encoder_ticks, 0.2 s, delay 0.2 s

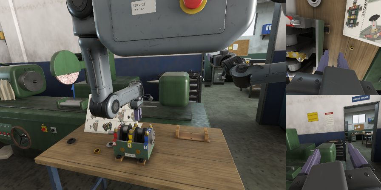R joints 20 54 -64 125 55 -19 23, 532 -207 1331, 97 16 19, 14 -98 10, 80. L joints -1 2 -5 95 21 -95 70, 421 251 964, -1 0 -100, 100 -7 -1, 27. Torso joints 676. Base. Camera -418 -50 1370, 92 28 -28, 28 -96 -5
2274,2664,1325,3468,2677,1835,2307,80,2040,2070,1988,3126,2287,971,2849,27,676,0,0,2048

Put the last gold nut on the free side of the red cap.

2272,2666,1325,3469,2678,1835,2306,80,2038,2070,1987,3128,2287,970,2849,27,676,36,1,2043
